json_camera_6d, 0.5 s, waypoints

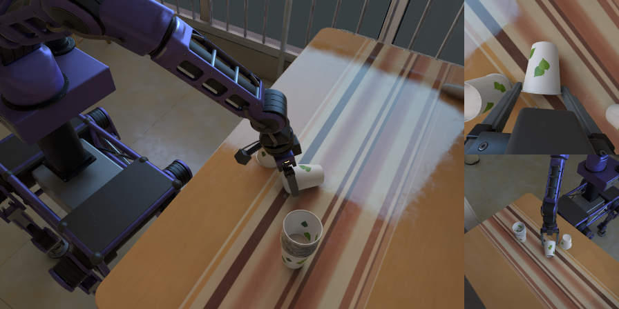R 136 56 855, 28 56 78, 23 75 -62, 74. Camera 732, 0 -64 -77
{"arm": {"position": [0.136, 0.056, 0.855], "rotation": [0.932, -0.354, -0.082, 0.231, 0.751, -0.618], "gripper": 0.074}}

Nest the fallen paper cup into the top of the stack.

{"arm": {"position": [0.138, 0.057, 0.857], "rotation": [0.928, -0.364, -0.077, 0.240, 0.744, -0.624], "gripper": 0.071}}
